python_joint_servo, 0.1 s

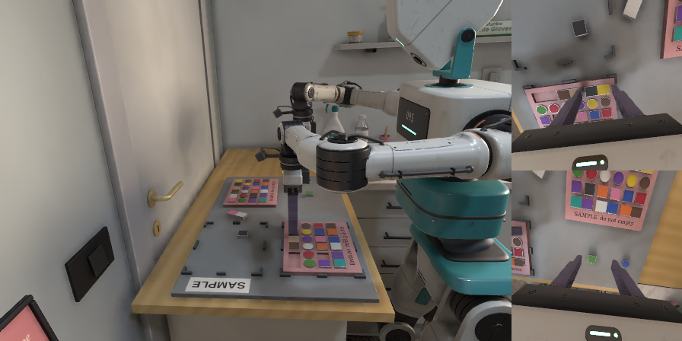R joints 90 61 -80 117 94 -99 56, 399 -270 117, 0 0 -100, 0 -100 0, 72. L joints 90 13 -93 91 -90 87 79, 437 4 50, 0 0 -100, 1 -100 0, 73. Torso joints 383. Base. Camera 446 829 509, 10 -93 -34, -99 -9 -5
right.servo_j([1.576, 1.071, -1.403, 2.040, 1.649, -1.724, 0.976])
right.gripper.move(0.072)
left.servo_j([1.565, 0.232, -1.616, 1.596, -1.576, 1.525, 1.370])
left.gripper.move(0.073)
torso.move(0.383)
base.move(0.000, 0.000, 0.000)

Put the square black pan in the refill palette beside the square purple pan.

right.servo_j([1.576, 1.070, -1.404, 2.039, 1.649, -1.724, 0.976])
left.servo_j([1.591, 0.214, -1.594, 1.486, -1.547, 1.554, 1.286])
left.gripper.move(0.038)
